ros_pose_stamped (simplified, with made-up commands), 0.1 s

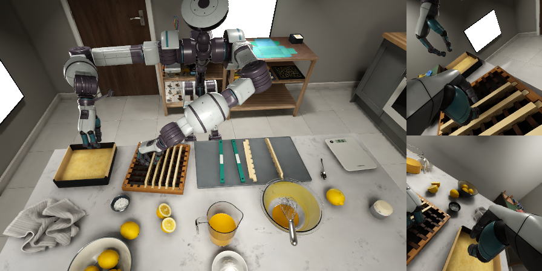R 649 -539 178, 0 -1 -100, 99 -14 0, 15, tips 21 40 153, 30 75 154, 6 76 155. L 679 -313 49, -2 -5 -100, 21 98 -5, 11, tips 21 -44 152, 29 -75 154, 6 -75 154. Base. Camera 1414 -140 913, -71 8 -70, 10 99 0
right_pose: {position: {x: 0.6488, y: -0.5391, z: 0.1785}, orientation: {x: 0.755, y: 0.656, z: -0.002, w: 0.003}}
right_gripper: {position: 0.0150}
right_thumb: {thumb_x: 0.0214, thumb_y: 0.0401, thumb_z: 0.1530}
right_index: {index_x: 0.0300, index_y: 0.0753, index_z: 0.1543}
right_middle: {middle_x: 0.0060, middle_y: 0.0756, middle_z: 0.1548}
left_pose: {position: {x: 0.6790, y: -0.3128, z: 0.0491}, orientation: {x: -0.105, y: -0.994, z: 0.027, w: 0.006}}
left_gripper: {position: 0.0108}
left_thumb: {thumb_x: 0.0211, thumb_y: -0.0440, thumb_z: 0.1523}
left_index: {index_x: 0.0294, index_y: -0.0752, index_z: 0.1544}
left_middle: {middle_x: 0.0059, middle_y: -0.0751, middle_z: 0.1542}
base: {forward: 0.0000, left: 0.0000, turn_left: 0.000}

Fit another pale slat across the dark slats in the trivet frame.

right_pose: {position: {x: 0.6490, y: -0.5386, z: 0.1785}, orientation: {x: 0.755, y: 0.656, z: -0.002, w: 0.003}}
right_gripper: {position: 0.0145}
right_thumb: {thumb_x: 0.0212, thumb_y: 0.0401, thumb_z: 0.1529}
right_index: {index_x: 0.0300, index_y: 0.0754, index_z: 0.1543}
left_pose: {position: {x: 0.6799, y: -0.3125, z: 0.0541}, orientation: {x: -0.104, y: -0.994, z: 0.027, w: 0.006}}
left_gripper: {position: 0.0141}
left_thumb: {thumb_x: 0.0211, thumb_y: -0.0401, thumb_z: 0.1534}
left_index: {index_x: 0.0294, index_y: -0.0741, index_z: 0.1544}
left_middle: {middle_x: 0.0059, middle_y: -0.0752, middle_z: 0.1542}
base: {forward: 0.0001, left: 0.0002, turn_left: 0.000}
